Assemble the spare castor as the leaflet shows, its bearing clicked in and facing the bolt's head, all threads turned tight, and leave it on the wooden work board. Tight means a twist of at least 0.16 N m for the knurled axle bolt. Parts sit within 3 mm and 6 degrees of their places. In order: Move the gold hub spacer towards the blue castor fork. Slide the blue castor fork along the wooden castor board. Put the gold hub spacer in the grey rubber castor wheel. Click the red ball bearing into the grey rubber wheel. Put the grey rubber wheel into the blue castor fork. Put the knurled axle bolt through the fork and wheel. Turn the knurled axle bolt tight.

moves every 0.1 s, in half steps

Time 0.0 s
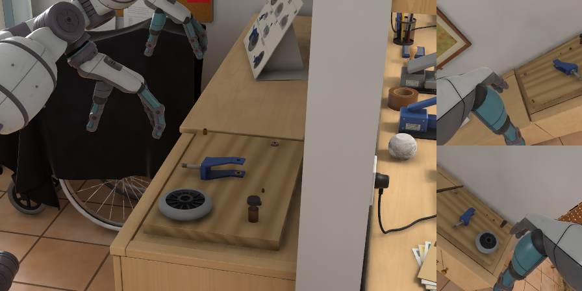C527 R452662601501600500599499488119t521486652i530630654m506630655e367657518 L474662726501600500401500511119t522514652i530370654m506370654e405660823

hold
Li499500500m500502500
Li497500500m500524498
Li494500500m500554482
Li493500499m502567454
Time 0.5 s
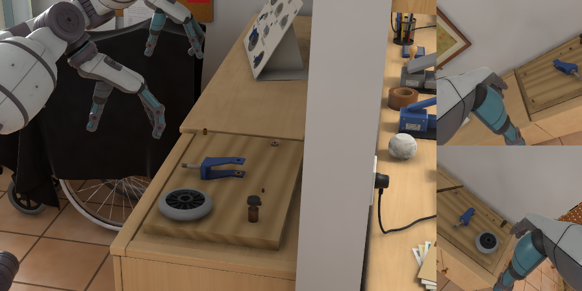C527 R452662601501600500599499488119t521486652i530630654m506630655e367657518 L474662726501600500401501511103t522514652i526371653m506410645e405660823

Lm503549448
Lm502522462
hold
Lm500502492
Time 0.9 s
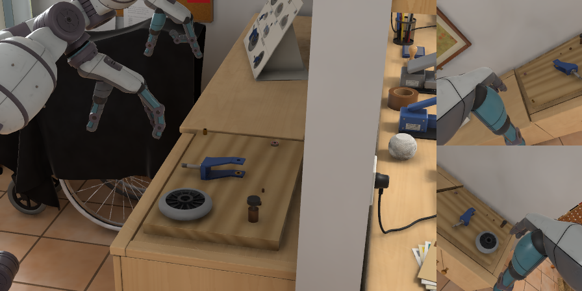C527 R452662601501600500599499488119t521486652i530630654m506630655e367657518 L474662726501600500401501511083t522514652i522374654m508446598e405660823

Li499501500m500500494
L505510496500504500500t500497501i499504500
L513526493500510500500t500493501i500507500
L524546488498516499500t500490501i500507499
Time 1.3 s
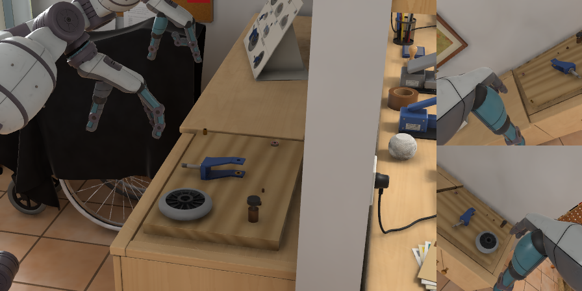C527 R452662601501600500599499488119t521486652i530630654m506630655e367657518 L476665724501600500401501516074t522509653i521383656m508445593e405661823

L532564482498522499500t500489501i500507499
L540580478500526497500t500490500i500507499
L545590474498530496500t500489500i500508500e500542503
L548594471495532496500t500489500i500510496e499538502
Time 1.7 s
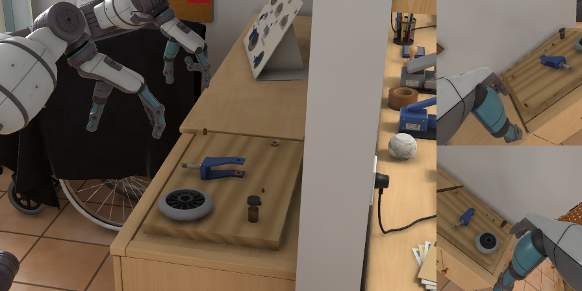C527 R452662601501600500599499488119t521486652i530630654m506630655e367658519 L485683719502600500407502536056t522495653i522392655m508445593e405669823

L549594472495532496500t500491499i501511491
L544588476498530496500t500490493i502510485
L539580479498528496500t501489486i502509484
L532560482497522498500t502490483i502509490
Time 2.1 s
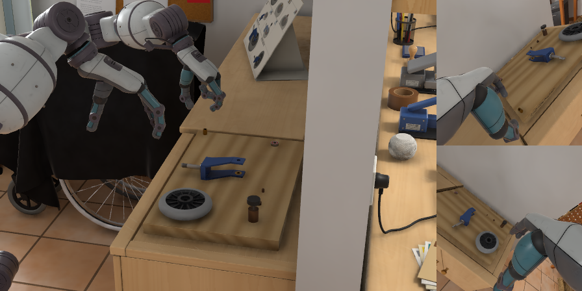C527 R452662601501600500599499488119t521486652i530630654m506630655e367657518 L494701714503600498417504555034t523481644i524407637m508445593e407678822

L523544487497514498500t502494487i502509496
L512524491500508497500t501494492i501510499
L502510497t500492497i501511500
L500500500498500499500t500490499i501505500
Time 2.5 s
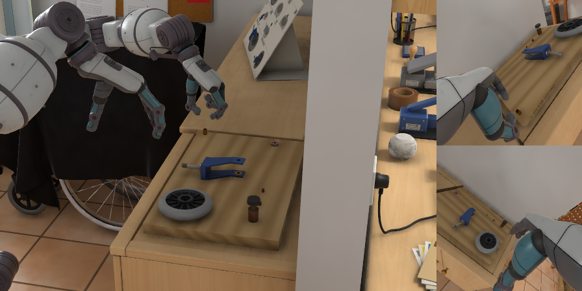C527 R452662601501600500599499488119t521486652i530630654m506630655e367657518 L496706712504600497420505559019t524472634i526419636m508446593e408681820

Lt500492500i501504500
Lt500493500i500502500
Lt500495500i500501500
Lt501500498i501506498m500500499
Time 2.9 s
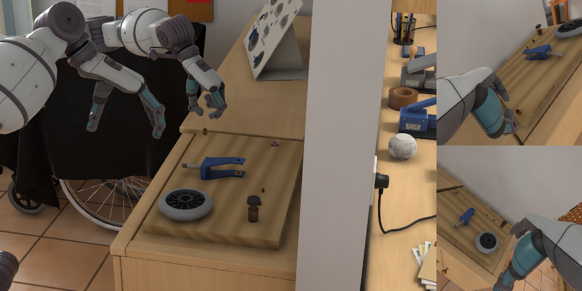C527 R452662601501600500599499488119t521486652i530630654m506630655e367657518 L496706713504600497419505559010t524464634i526421636m508446593e408681821

Lt500503500i500501500m501500500
L500510500t499500500m500500501
L498528499t499497501m500500501
L498538499t500496500e498506503
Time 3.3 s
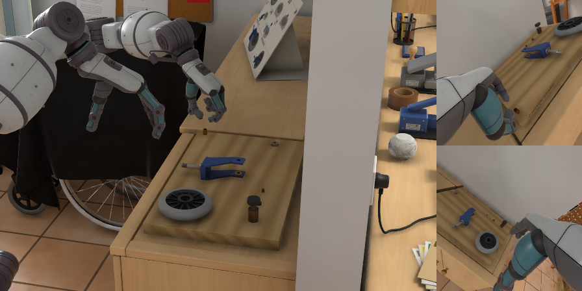C527 R452662601501600500599499488119t521486652i530630654m506630655e367657518 L496709712504600497419505559009t524464634i526423635m508446593e408682821

L500536497t501495498i501505498m500500498
L500528500t500498500i500499500m501500500
L500520500500502500500t500501500i500500501m500500501
L500516500t500498501i500502501m500500501
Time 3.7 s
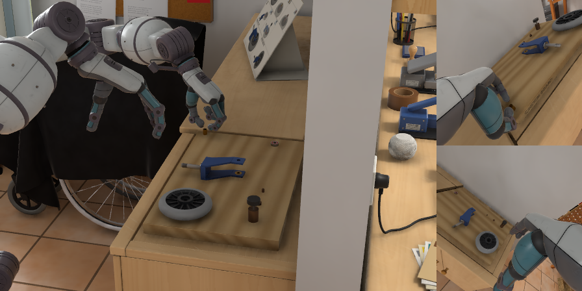C527 R452662601501600500599499488119t521486652i530630654m506630655e367658519 L496715712504600497420505560007t524461633i526423636m509446593e407684822

Lt500496500i500505500
L500504500t500495500i501506500
Lt500495500i501505500
Li501505500
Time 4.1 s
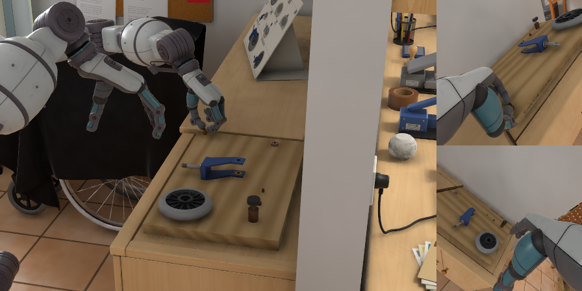C527 R452662601501600500599499488119t521486652i530630654m506630655e367658519 L496716712504600497420505560000t524456633i527430636m509446593e407684822

Lt500497500i500505500
Lt500500499i500502499
Lt500498498i500503498m500500497
Lm500501496
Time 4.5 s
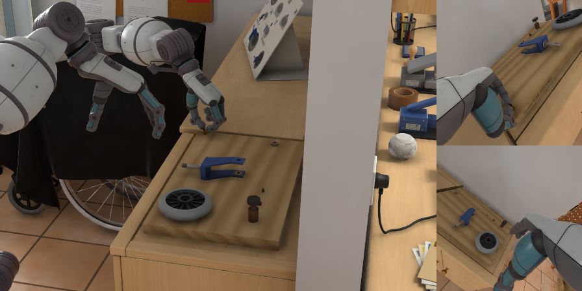C527 R452662601501600500599499488119t521486652i530630654m506630655e367658519 L496716712504600497420505560000t524457633i527432635m509446591e407684822

Lt501495498i501504498
Lt501494498m500500496
L500488500m500500496
L498470499t501495498m500500496
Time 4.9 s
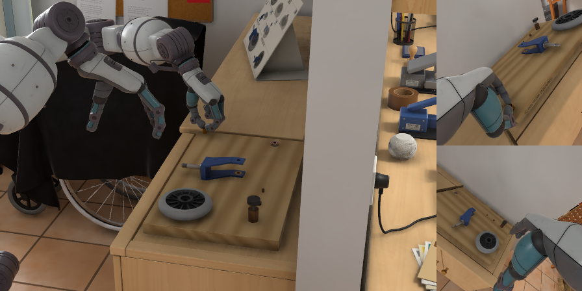C527 R452662601501600500599499488119t521486652i530630654m506630655e367658519 L496714712504600497420505560000t524456634i528431636m509446586e407684822

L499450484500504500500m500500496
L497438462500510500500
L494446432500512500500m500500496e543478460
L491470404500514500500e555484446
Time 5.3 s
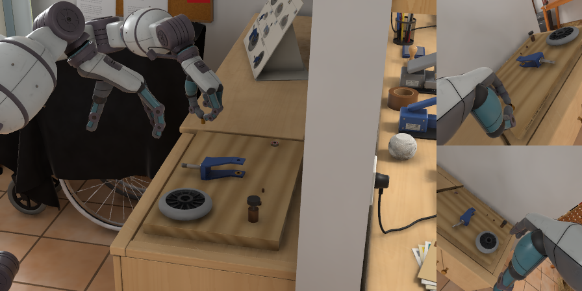C527 R452662601501600500599499488119t521486652i530630654m506630655e367658519 L495703702504600496424505565000t524456634i528431636m509446582e413681817

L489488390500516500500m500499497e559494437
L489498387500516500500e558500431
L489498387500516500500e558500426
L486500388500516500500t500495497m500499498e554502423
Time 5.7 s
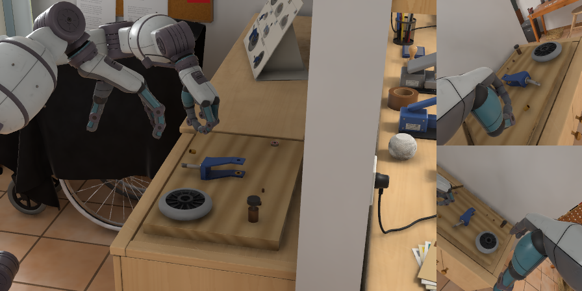C527 R452662601501600500599499488119t521486652i530630654m506630655e367657518 L492702677503600497433505574000t525453632i528435634m509445580e426680802

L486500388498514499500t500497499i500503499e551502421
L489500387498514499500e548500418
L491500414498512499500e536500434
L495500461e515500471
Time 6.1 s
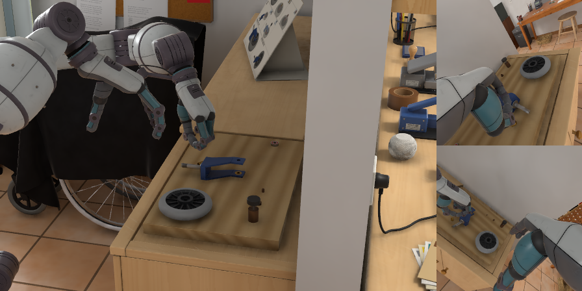C527 R452662601501600500599499488119t521486652i530630654m506630655e367657518 L490702656503600496440505580000t525452632i528436634m509444578e436680785

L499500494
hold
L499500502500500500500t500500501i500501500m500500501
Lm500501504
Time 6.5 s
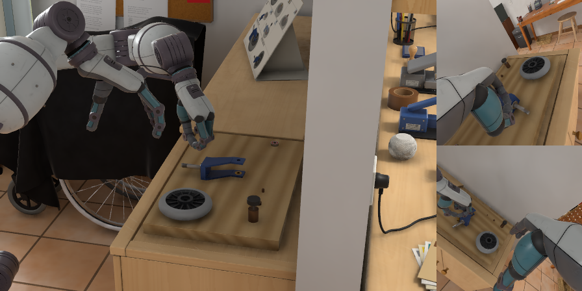C527 R452662601501600500599499488119t521486652i530630654m506630655e367657519 L490702657503600496440505580000t525453633i528435634m509444579e436680785

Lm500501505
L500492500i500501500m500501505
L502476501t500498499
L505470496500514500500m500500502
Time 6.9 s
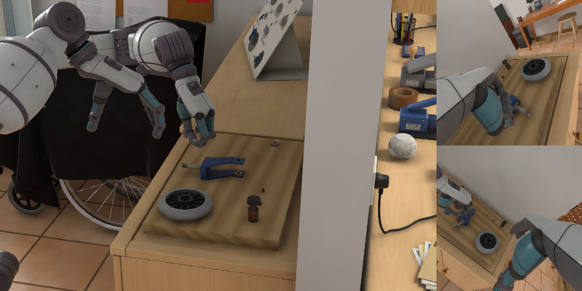C527 R452662601501600500599499488119t521486652i530630654m506630655e367657518 L490699656503600496441505581000t524453633i528435635m509446584e436679784

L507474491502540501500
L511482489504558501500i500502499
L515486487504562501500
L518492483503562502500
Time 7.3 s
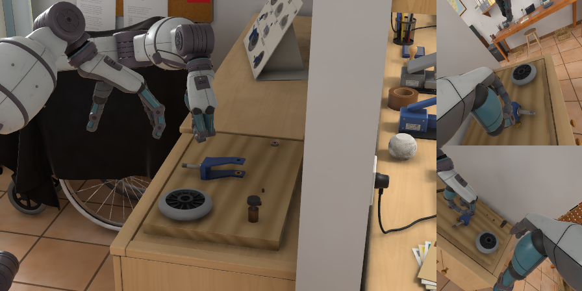C527 R452662601501600500599499488119t521486652i530630654m506630655e367657518 L492695654502600498479502598000t524453633i528435635m509445585e439679777

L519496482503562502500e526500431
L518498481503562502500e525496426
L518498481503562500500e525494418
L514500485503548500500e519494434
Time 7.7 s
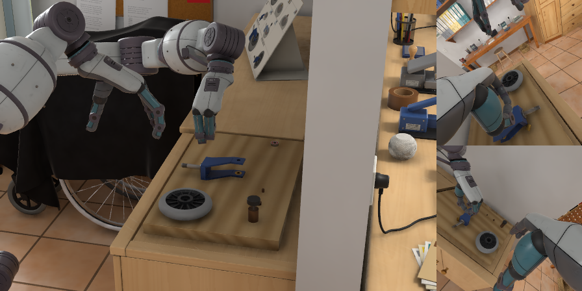C527 R452662601501600500599499488119t521486652i530630654m506630655e367657518 L496695650500600499525501597000t524453633i528436635m509445585e444679762

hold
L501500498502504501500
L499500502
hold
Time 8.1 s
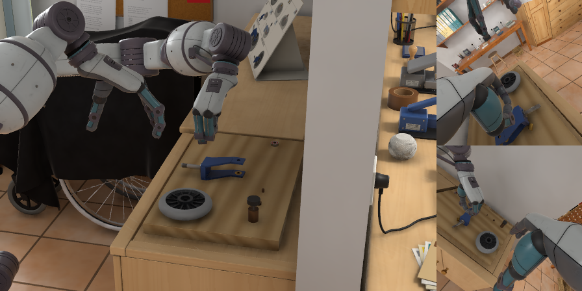C527 R452662601501600500599499488119t521486652i530630654m506630655e367657518 L496694650499600500530500596000t524453633i528436635m509445585e446679757

Lt500500501i500499502m500500501
Lt501508509i497486513m499501514
Lt496529520i496464521m498488545
Lt498546520i499449517m497455564
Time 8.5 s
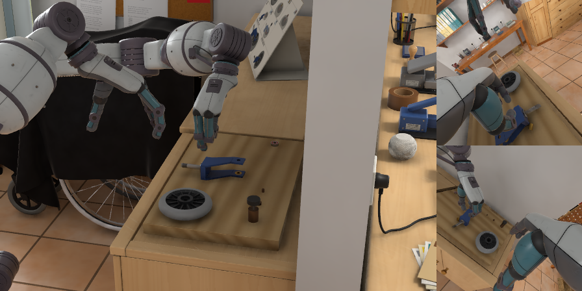C527 R452662601501600500599499488119t521486652i530630654m506630655e367657518 L496695650499600500529500596022t523470648i524410654m507444615e446679757

Lt499549510i502457506m498427552
Lt501533500i506474498m499436525
Lt499517497i504486497m500465504
Lt498507498i503492498m500487499
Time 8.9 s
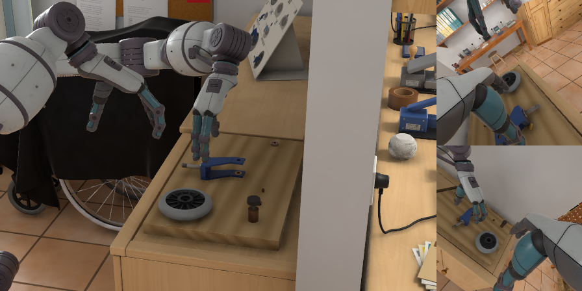C527 R452662601501600500599499488119t521486652i530630654m506630655e367657518 L496695650499600500529500596119t522512652i529373654m506373655e446679758

hold
Lt500498501i500502501m500501500
L500508500t500494501i500505500m500506500
L502518501t500491501i500508500m500510500
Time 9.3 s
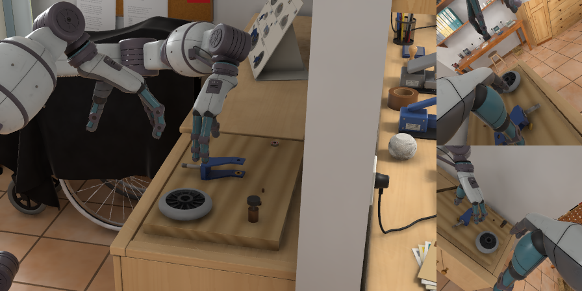C527 R452662601501600500599499488119t521486652i530630654m506630655e367657518 L496696650499600500529500596115t522510653i530376655m506374654e446679758

L502528501t500489501i500510500m500511500
L500534503501500498500t500489500i500510500m500511500
L500536503t500493500i500510500m500511500
L500534503i500511500m500511500
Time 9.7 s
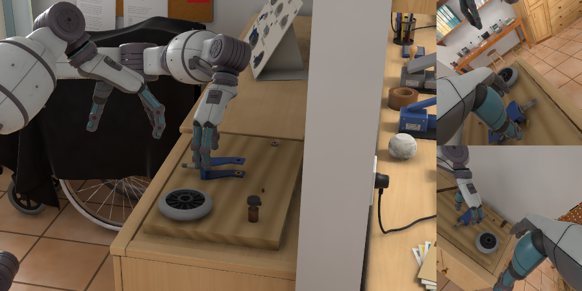C527 R452662601501600500599499488119t521486652i530630654m506630655e367657518 L497703650500600501529499596088t522497654i530389655m506388654e445683759

L500530500t500499498i500511500m500511500
L500524500t500495499i500505500m500505500e498508506
L500518500t500492500i500504500m500505500e498504506
L500516500t500490500i500503500m500504500e499508502
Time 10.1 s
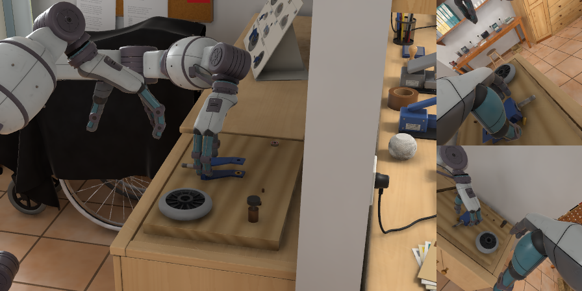C527 R452662601501600500599499488119t521486652i530630654m506630655e367657518 L497708650500600501529499596074t522492653i530397655m506397654e445685760

L500514500t500489500i500507500m500507500e499506502
L500510500t500488500i500509500m500509500
Lt500489500i500511500m500511500
Lt500490500i500511500m500511500
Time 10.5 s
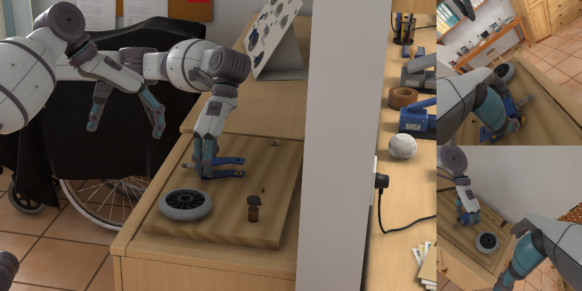C527 R452662601501600500599499488119t521486652i530630654m506630655e367657518 L497710650500600501529499596050t522478653i530408655m506408654e444686760

Lt500491500i500505500m500505500
Lt500502500i500501500m500501500
Lt500497499i500504499m500500499
Lt501490498i500509498m500503499
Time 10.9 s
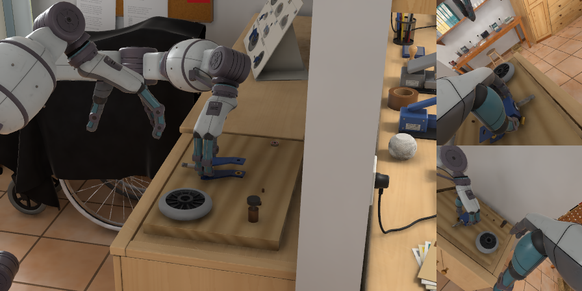C527 R452662601501600500599499488119t521486652i530630654m506630655e367657518 L497710650500600500529499596045t522477653i530410655m506412654e444686760

Lt501482497i500513498m500505499
Lt501484497i500512497m500504499
Lt501483497i500515497m500505499
L508496493500488500500t502484497i500516497m500504499
